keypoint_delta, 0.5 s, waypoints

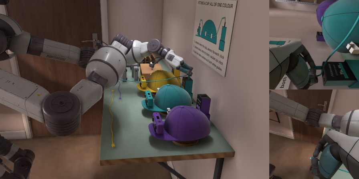R -186 405 1137, -43 90 -5, -11 0 99, 0, tips 25 44 134, 28 70 136, 9 56 79. L 306 402 1165, 82 57 -2, -13 22 97, 0, tips 23 -47 133, 28 -64 134, 9 -55 79. Base. Camera 573, 0 39 92, 100 0 0

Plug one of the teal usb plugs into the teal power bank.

R501500500500501495499501504t501506498i501496498m500500500 L502508482491501540500501542t501492496i501507496m500500500 B500500500
